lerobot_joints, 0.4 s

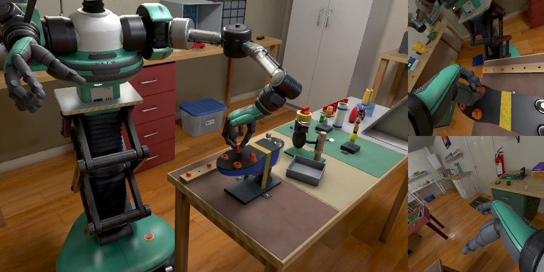R joints 61 64 -35 133 -141 78 -60, 527 -187 409, 63 56 -54, 70 -72 6, 96, tips 15 -12 123, 21 106 124, 4 106 125, -13 107 122, -28 104 102. L joints 98 43 -102 62 130 -99 -116, 504 264 172, -1 0 -100, 70 71 -1, 9, tips 16 -34 124, 24 -58 125, 6 -59 126, -11 -43 56, -22 -42 51. Torso joints 268. Base. Camera 1136 -254 614, -75 47 -46, 51 86 5
{"right_j1.pos": 61.5, "right_j2.pos": 64.4, "right_j3.pos": -35.3, "right_j4.pos": 133.5, "right_j5.pos": -141.0, "right_j6.pos": 77.8, "right_j7.pos": -59.7, "right_grip.pos": 100, "right_thumb_x.pos": 15.0, "right_thumb_y.pos": -12.0, "right_thumb_z.pos": 123.1, "right_index_x.pos": 21.1, "right_index_y.pos": 105.6, "right_index_z.pos": 124.2, "right_middle_x.pos": 4.0, "right_middle_y.pos": 106.3, "right_middle_z.pos": 125.3, "right_ring_x.pos": -12.5, "right_ring_y.pos": 106.7, "right_ring_z.pos": 121.6, "right_little_x.pos": -28.1, "right_little_y.pos": 104.4, "right_little_z.pos": 102.2, "left_j1.pos": 98.4, "left_j2.pos": 43.4, "left_j3.pos": -102.3, "left_j4.pos": 62.1, "left_j5.pos": 130.0, "left_j6.pos": -99.0, "left_j7.pos": -116.1, "left_grip.pos": 10, "left_thumb_x.pos": 16.4, "left_thumb_y.pos": -34.0, "left_thumb_z.pos": 124.3, "left_index_x.pos": 23.9, "left_index_y.pos": -57.5, "left_index_z.pos": 124.9, "left_middle_x.pos": 6.5, "left_middle_y.pos": -59.0, "left_middle_z.pos": 125.6, "left_ring_x.pos": -10.6, "left_ring_y.pos": -43.3, "left_ring_z.pos": 55.6, "left_little_x.pos": -22.0, "left_little_y.pos": -41.7, "left_little_z.pos": 50.6, "t1.pos": 268.0, "forward.pos": 0.0, "left.pos": 0.0, "turn_left.pos": 0.0}

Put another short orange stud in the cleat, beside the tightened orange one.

{"right_j1.pos": 61.6, "right_j2.pos": 64.4, "right_j3.pos": -35.2, "right_j4.pos": 133.5, "right_j5.pos": -140.8, "right_j6.pos": 77.9, "right_j7.pos": -59.7, "right_grip.pos": 100, "right_thumb_x.pos": 14.9, "right_thumb_y.pos": -12.0, "right_thumb_z.pos": 123.1, "right_index_x.pos": 21.1, "right_index_y.pos": 105.6, "right_index_z.pos": 124.3, "right_middle_x.pos": 3.9, "right_middle_y.pos": 106.3, "right_middle_z.pos": 125.3, "right_ring_x.pos": -12.6, "right_ring_y.pos": 106.7, "right_ring_z.pos": 121.6, "right_little_x.pos": -28.1, "right_little_y.pos": 104.3, "right_little_z.pos": 102.2, "left_j1.pos": 101.6, "left_j2.pos": 57.6, "left_j3.pos": -104.7, "left_j4.pos": 79.0, "left_j5.pos": 132.7, "left_j6.pos": -75.7, "left_j7.pos": -85.3, "left_grip.pos": 22, "left_thumb_x.pos": 15.3, "left_thumb_y.pos": -28.6, "left_thumb_z.pos": 124.3, "left_index_x.pos": 23.8, "left_index_y.pos": -64.3, "left_index_z.pos": 124.9, "left_middle_x.pos": 6.5, "left_middle_y.pos": -64.6, "left_middle_z.pos": 125.4, "left_ring_x.pos": -10.5, "left_ring_y.pos": -41.3, "left_ring_z.pos": 61.6, "left_little_x.pos": -21.0, "left_little_y.pos": -39.7, "left_little_z.pos": 55.6, "t1.pos": 267.2, "forward.pos": 0.1, "left.pos": 0.1, "turn_left.pos": 0.0}
